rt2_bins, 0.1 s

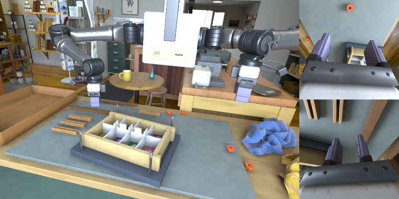R 377 -298 97, 0 0 -100, -94 -35 -1, 34. L 460 300 251, 0 0 -100, 98 -17 0, 77. Base. Camera 1085 98 454, -91 -17 -39, -21 98 6

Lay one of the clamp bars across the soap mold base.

0 116 116 122 128 128 107 162 128 128 128 128 128 128 46 128 128 128
